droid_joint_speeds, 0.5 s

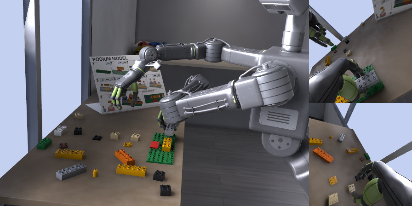R joints 93 16 -97 65 103 -49 -11, 605 10 890, -1 0 -100, 55 84 -1, 45, tips 15 17 124, 23 77 125, 6 77 125, -10 40 66, -21 40 59. L joints 66 -5 -84 88 30 -106 102, 454 -101 796, 0 -1 -100, -95 -33 0, 26, tips 14 -25 124, 23 -66 126, 6 -66 125, -10 -43 56, -22 -42 51. Torso joints 335. Base. Camera -63 1215 1293, 40 -88 -27, -90 -43 6

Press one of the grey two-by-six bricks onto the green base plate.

[0.00, 0.00, 0.00, 0.00, 0.00, 0.00, 0.00, 0.54, 0.000, 0.000, 0.000, 0.000, 0.000, 0.000, 0.000, 0.000, 0.000, 0.000, 0.000, 0.000, 0.000, 0.000, 0.000, 0.03, 0.03, -0.14, 0.03, 0.00, 0.07, 0.20, 0.88, 0.000, 0.000, 0.000, 0.000, 0.000, 0.000, 0.000, 0.000, 0.000, 0.000, 0.000, 0.000, 0.000, 0.000, 0.000, -0.001, 0.000, 0.000, 0.000]
